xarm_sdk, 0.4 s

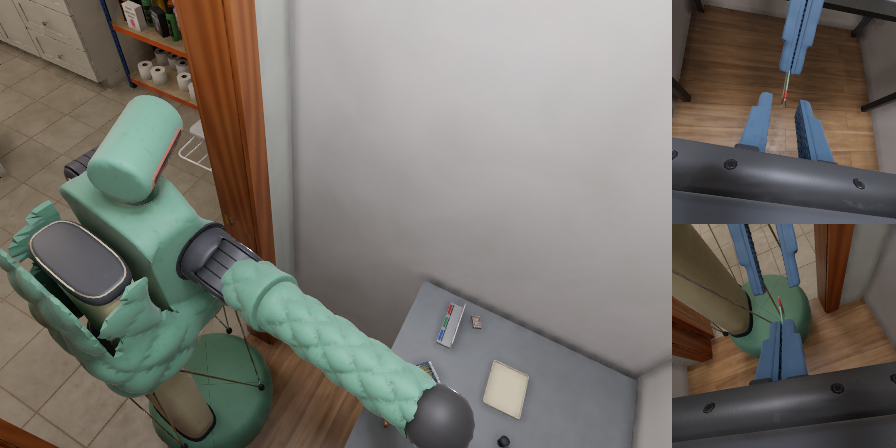R 196 -447 837, 0 79 -61, 100 -3 -5, 0. L 198 -389 845, -5 -74 -67, -100 3 4, 24. Camera -256 -713 2183, 53 32 -79, 58 -81 6
right.set_servo_cartesian([195.9, -447.4, 836.8, -175.5, -52.1, 84.6])
right.set_gripper_position(1)
left.set_servo_cartesian([198.4, -388.5, 844.7, 176.3, -47.7, -88.9])
left.set_gripper_position(189)

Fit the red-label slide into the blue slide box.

right.set_servo_cartesian([196.3, -425.2, 838.4, -175.6, -52.1, 84.5])
right.set_gripper_position(0)
left.set_servo_cartesian([198.4, -388.6, 844.7, 176.3, -47.6, -88.9])
